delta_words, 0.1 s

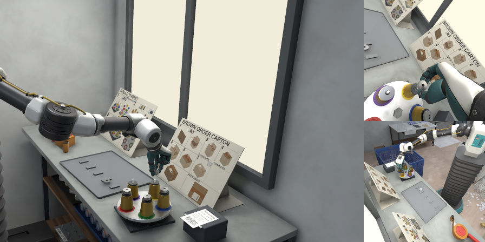R -59 662 1372, 0 100 0, 39 0 92, 22, tips 15 29 124, 24 66 125, 6 66 126, -10 43 56, -22 42 51. Base. Camera 827, 2 31 95, 100 -7 0

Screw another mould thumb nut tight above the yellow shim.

R down 13 near 2 close 15t500510497i499496499m500494498r500500500l501499501 B500500500
